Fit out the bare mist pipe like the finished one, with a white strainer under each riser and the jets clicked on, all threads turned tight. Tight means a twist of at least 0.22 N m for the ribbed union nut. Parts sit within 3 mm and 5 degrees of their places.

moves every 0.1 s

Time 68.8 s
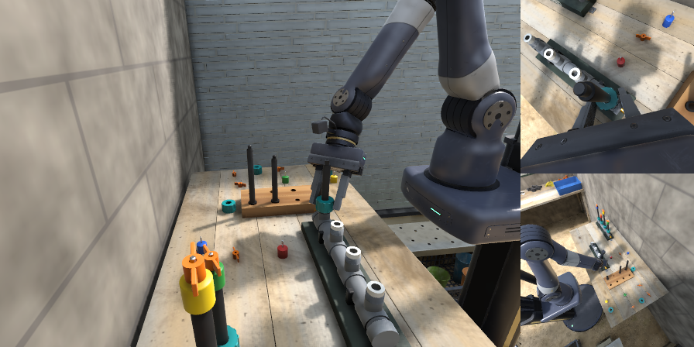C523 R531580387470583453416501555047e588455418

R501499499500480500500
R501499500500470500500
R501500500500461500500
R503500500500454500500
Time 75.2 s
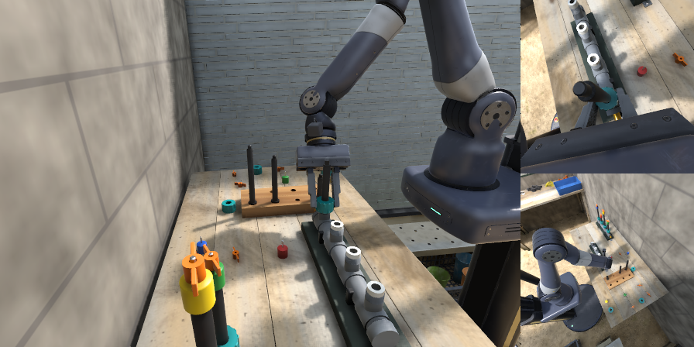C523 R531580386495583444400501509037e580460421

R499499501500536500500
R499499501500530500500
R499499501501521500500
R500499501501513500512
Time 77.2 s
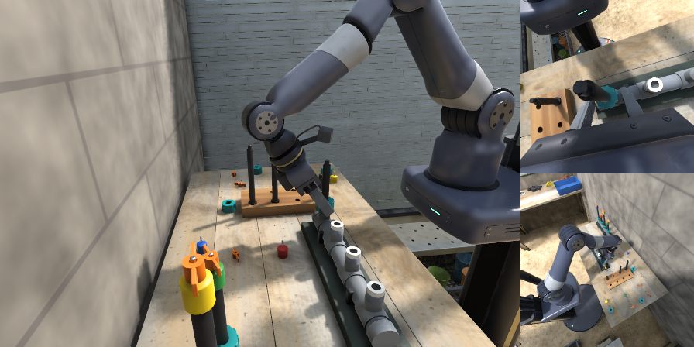C523 R532580388556583510518500402049e562476402

R500499503500449500500
R500499503500449500500
R500499502500448500500
R499499502500449500500
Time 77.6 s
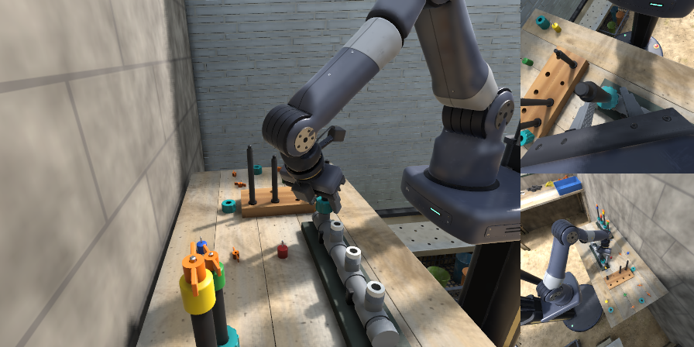C523 R532580388533582546582500442049e568474391

R499499502500450500500
R499499501499449500500
R499499501499449500500
R499499501500449500500
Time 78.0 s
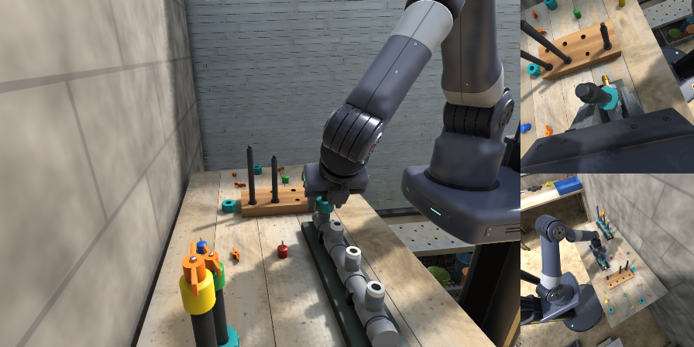C523 R531580389493583555599499514049e580466389

R499500500500450501500
R499500499500452500500
R499499499500458500500
R500499500499466500500
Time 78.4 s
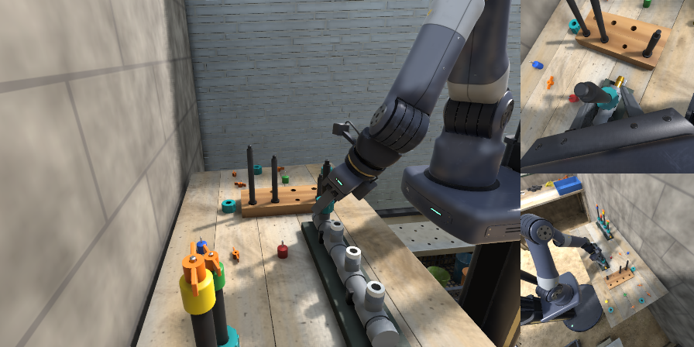C523 R530580388458583537565499576049e590459394

R500500501499476500500
R500500500500486500500
R500499500500494500500
hold
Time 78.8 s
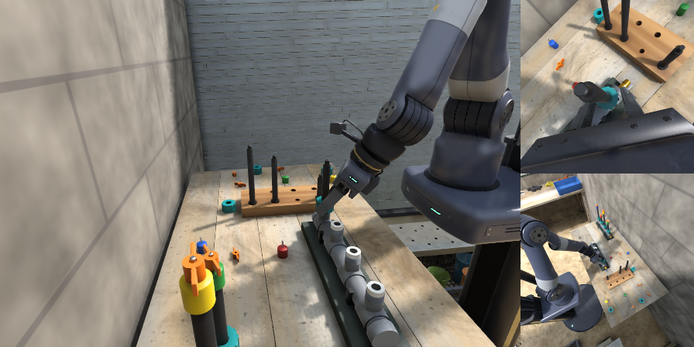C523 R530580388451583525544499590049e593457398

hold
hold
R500500501500504500479
R500500501500510500500
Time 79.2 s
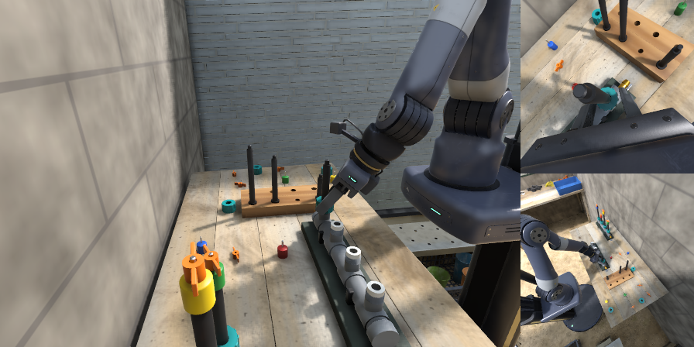C523 R530580388452583527548499588040e593457398

R500500501500519500500
R500499501500528500500
R501499502500535501500
R501499502500539501500
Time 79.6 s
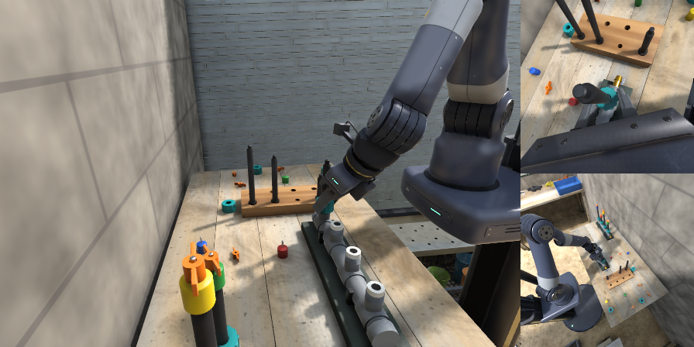C523 R531580388468583545581499559037e589460393

R501499502500541500500
R501499501500542500500
R501499501500541501500
R501499501500541501500
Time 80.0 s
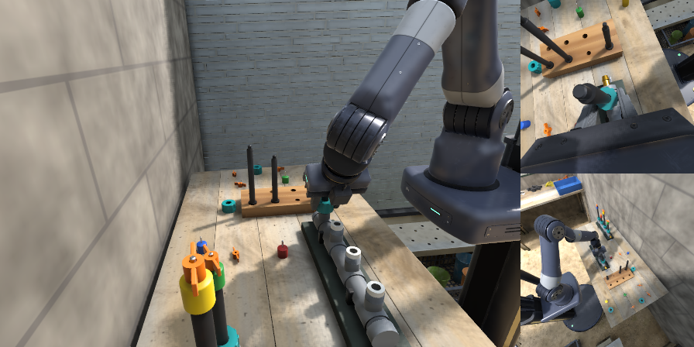C523 R531580389500583556600499501037e580467389

R501499501500541500500
R501499500500541500500
R501499500500540501500
R501499500500540501500
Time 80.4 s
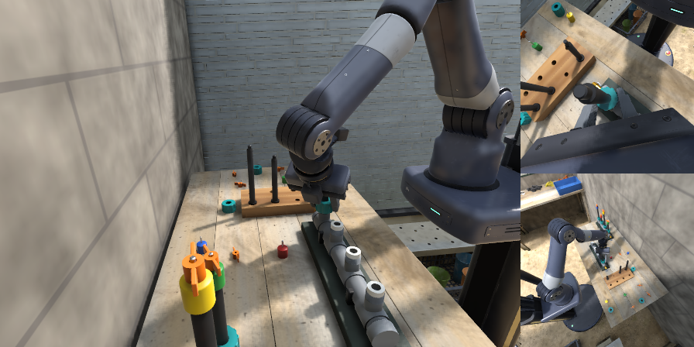C523 R532580388532583546583499444037e570473391

R501499500500541500500
R501499499500542500500
R501499499500541501500
R500500499500541501500
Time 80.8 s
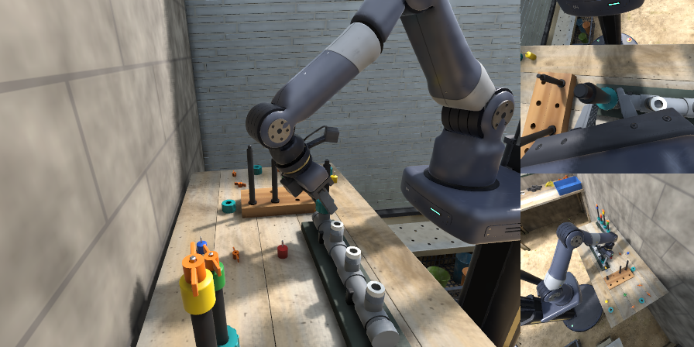C523 R533580388553583520536500407037e563476398

R500499499500541500500
R500499499500541500500
R500499499500542500500
R499499499500541500500
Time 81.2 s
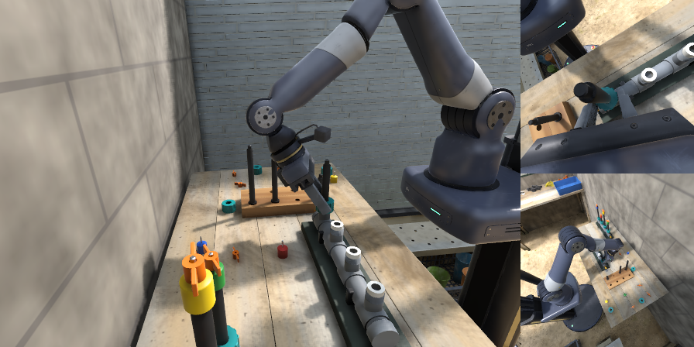C523 R533580387555583486475500403037e562475407

R499499499500541500500
R499499499501541500500
R499499499501541500500
R499499499500542500500
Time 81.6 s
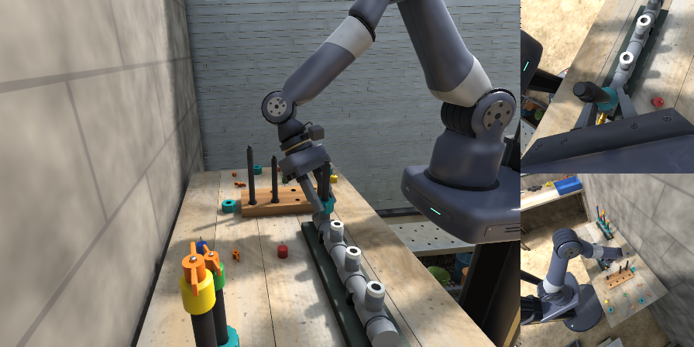C523 R532580387537583457424500435037e566469416

R499499499500541500500
R498499500501541500500
R498499500500541500500
R498499500500539500500
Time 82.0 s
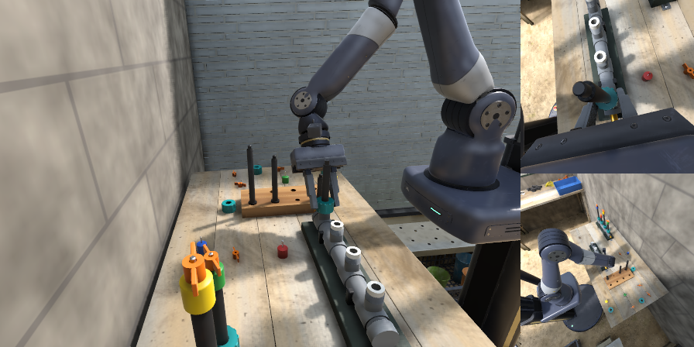C523 R531580386505583444400501492037e575462420

R499499500500536500500
R499500501500532500500
R500500500500497500500
hold
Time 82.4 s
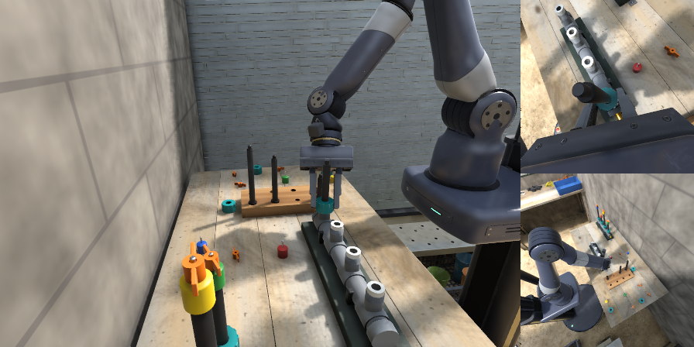C523 R531580386495583444401501511036e580459420

hold
hold
hold
R500500501500511500500
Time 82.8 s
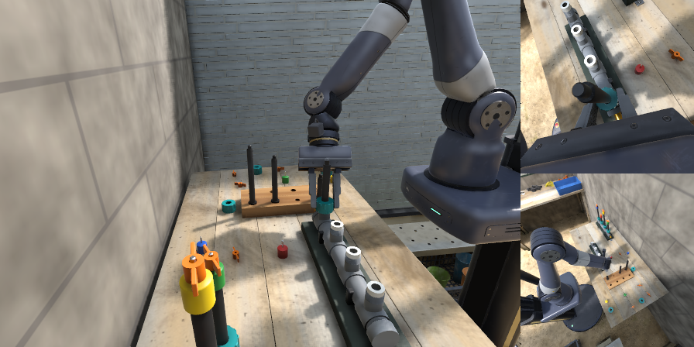C523 R531580386494583444401501511036e579460421

R499500501500521501500
R500500501500516501500
R500500501500507500500
hold
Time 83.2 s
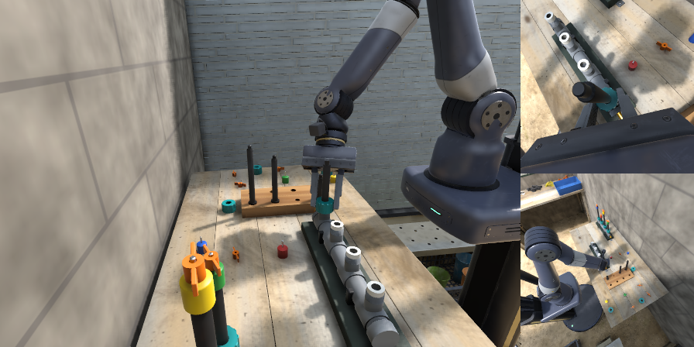C523 R531580386485583446404500528036e583458420

hold
R500500501500502500513
hold
hold
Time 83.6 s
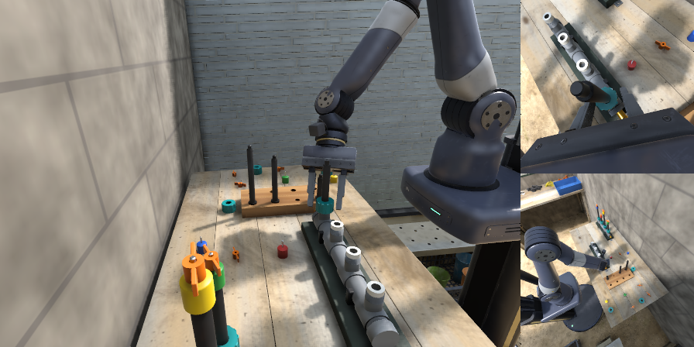C523 R531581387484583447405500530049e583458420

R501499501500500500500
R501498501
R502493504
R502487507
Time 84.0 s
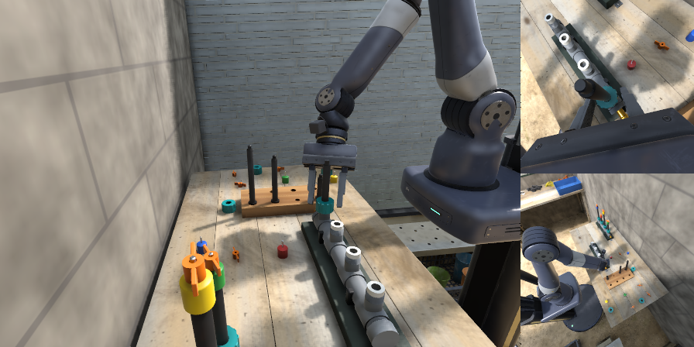C523 R531579388484583447405500530049e584457420

R503480512
R504474516500500500481
R505465521
R503459524
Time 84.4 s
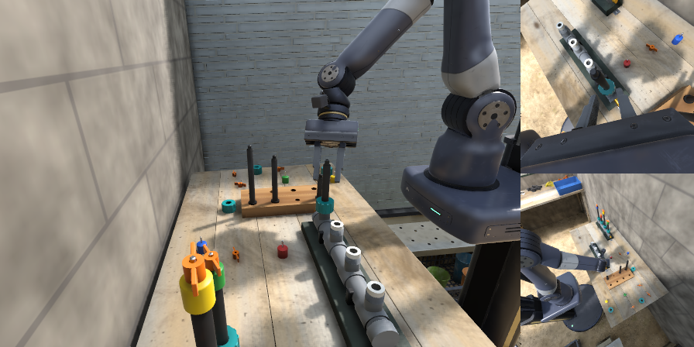C523 R533566395483583447405500530031e595452423

R497457523502500499500
R488458520504500499500
R473468512509500498500
R460480504514500496500
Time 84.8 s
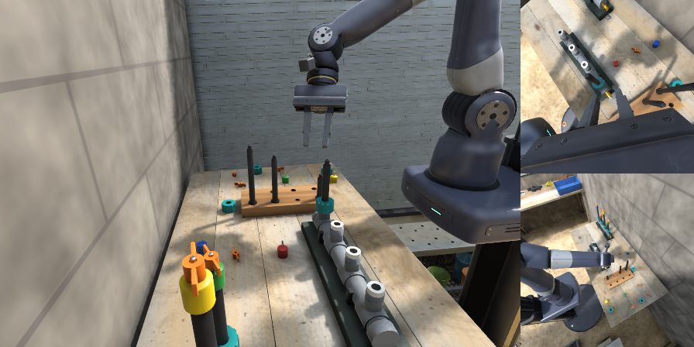C523 R525550402486588455405500530030e604450424

R449493500518500494500
R444500503521500494500
R446504515522500494500
R450503527521500495500
